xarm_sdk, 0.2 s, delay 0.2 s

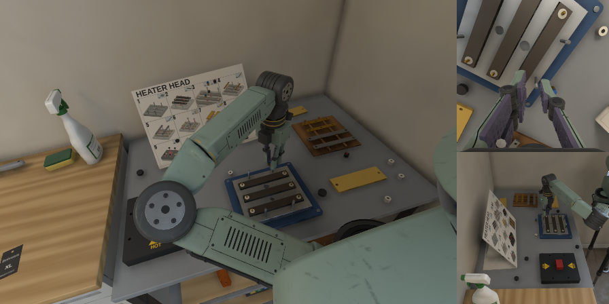R 600 9 951, 0 0 -100, 85 52 0, 19. Base. Camera 160 205 1459, 71 -10 -69, -25 -96 -11
arm.set_servo_cartesian([599.7, 9.0, 950.8, -180.0, 0.0, 121.2])
arm.set_gripper_position(132)
base.move(0.0, 0.0, 0.0)

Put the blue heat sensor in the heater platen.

arm.set_servo_cartesian([662.7, -9.1, 921.8, -180.1, 0.3, 138.8])
base.move(0.2, 0.0, 0.0)
